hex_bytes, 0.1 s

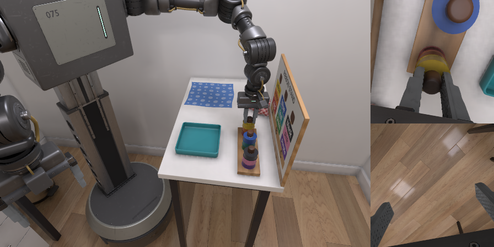R -300 402 259, 0 100 0, 68 0 73, 110. L 229 573 706, 1 100 0, -99 1 11, 23. Base. Camera 1451, -4 63 77, 100 6 0

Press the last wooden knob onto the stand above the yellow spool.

8008008008008008000008008007E7800800800FFF800800800
